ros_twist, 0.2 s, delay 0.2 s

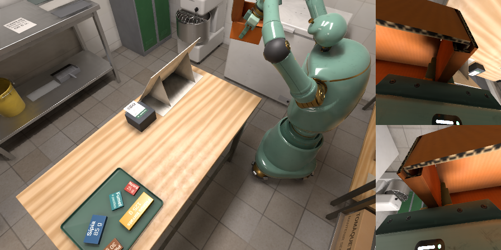R 576 -146 324, 37 1 -93, -13 99 -4, 13. L 541 103 329, 38 10 -92, -14 99 5, 13. Base. Camera 271 1101 911, 30 -50 -81, -86 -51 0

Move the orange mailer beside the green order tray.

right_twist: {linear: {x: 0.000, y: 0.000, z: 0.000}, angular: {x: 0.00, y: 0.00, z: 0.00}}
right_gripper: {position: 0.008}
left_twist: {linear: {x: 0.000, y: 0.000, z: 0.000}, angular: {x: 0.00, y: 0.00, z: 0.00}}
left_gripper: {position: 0.009}
cmd_vel: {linear: {x: 0.042, y: -0.082}, angular: {z: 0.13}}
